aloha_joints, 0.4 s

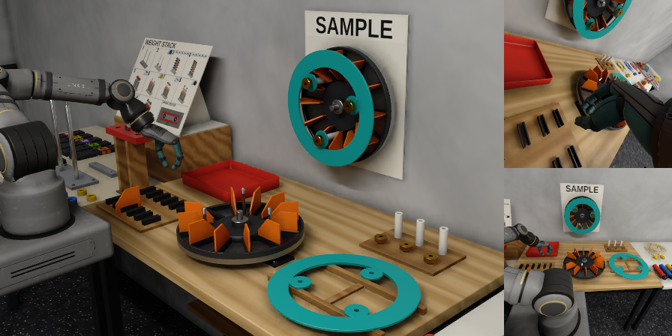R joints -93 67 -83 111 40 49 66, 464 120 945, 12 5 -99, 45 -89 1, 16, tips 13 25 105, 17 53 106, 3 54 105. Torso joints 576. Base. Camera -351 -1185 1430, 61 73 -31, 76 -65 -4
[-1.623, 1.173, -1.448, 1.946, 0.694, 0.853, 1.150, 0.20, 0.013, 0.025, 0.105, 0.017, 0.053, 0.106, 0.003, 0.054, 0.105, 0.576, 0.000, 0.000, 0.000]

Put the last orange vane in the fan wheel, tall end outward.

[-1.712, 1.342, -1.455, 1.691, 0.698, 1.300, 1.667, 0.20, 0.013, 0.025, 0.105, 0.017, 0.053, 0.106, 0.003, 0.054, 0.105, 0.576, 0.000, 0.000, 0.000]
